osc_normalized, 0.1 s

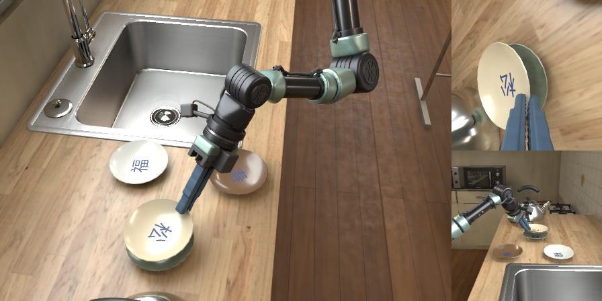R 541 189 64, 62 7 -78, -77 -12 -62, 2. Camera 749 597 704, -40 -54 -74, -80 59 0

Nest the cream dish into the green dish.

[0.002, 0.000, -0.033, 0.001, -0.008, 0.000, 1.00]
